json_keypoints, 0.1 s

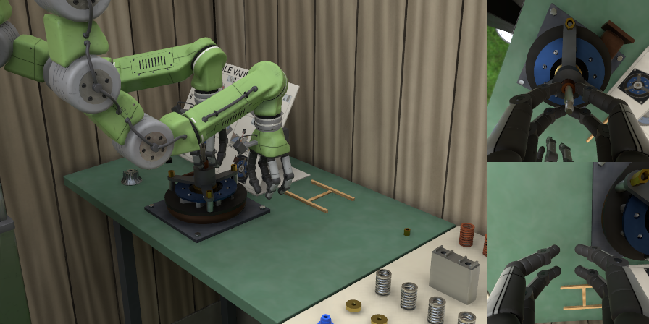R 490 -226 105, 1 0 -100, 4 100 0, 21, tips 18 -19 146, 18 18 147, -18 18 146, -18 -19 146. L 440 -70 136, 0 0 -100, 86 51 0, 14, tips 19 16 146, 18 -15 146, -18 -7 142, -18 6 142. Base. Camera -410 -1287 773, 56 72 -40, 78 -62 -3
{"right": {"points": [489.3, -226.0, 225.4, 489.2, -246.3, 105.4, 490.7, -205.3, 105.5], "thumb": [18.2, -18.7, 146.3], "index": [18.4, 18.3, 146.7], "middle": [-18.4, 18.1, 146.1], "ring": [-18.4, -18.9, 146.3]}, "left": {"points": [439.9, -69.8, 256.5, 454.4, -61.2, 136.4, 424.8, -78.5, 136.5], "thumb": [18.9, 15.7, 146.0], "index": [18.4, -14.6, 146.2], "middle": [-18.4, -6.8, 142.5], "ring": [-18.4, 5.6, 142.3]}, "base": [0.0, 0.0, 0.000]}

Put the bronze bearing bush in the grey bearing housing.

{"right": {"points": [489.4, -225.9, 225.4, 489.2, -246.4, 105.4, 490.7, -205.2, 105.4], "thumb": [18.2, -18.8, 146.3], "index": [18.4, 18.4, 146.7], "middle": [-18.4, 18.2, 146.0], "ring": [-18.4, -19.0, 146.2]}, "left": {"points": [440.0, -69.8, 256.8, 448.5, -64.7, 136.8, 430.9, -75.0, 136.8], "thumb": [18.9, 14.7, 145.5], "index": [18.4, -13.1, 145.7]}, "base": [-0.2, 0.2, 0.000]}
